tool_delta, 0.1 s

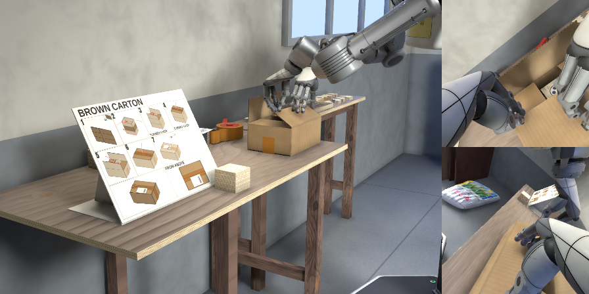R 318 338 2012, -1 100 -1, -54 -2 -84, 104, tips 9 -10 133, 25 112 135, 6 113 135, -11 114 131. L 195 322 1913, 0 100 0, 84 1 -54, 0, tips 17 -44 134, 25 -54 136, 6 -52 134, -11 -51 131. Base. Camera 485, 0 24 97, 100 0 0

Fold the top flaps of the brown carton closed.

R499500502500500500499t500500500i500499500m500500500r500500500 L499500500500500500500t500497499i500499500m500497501r499495500 B500500500
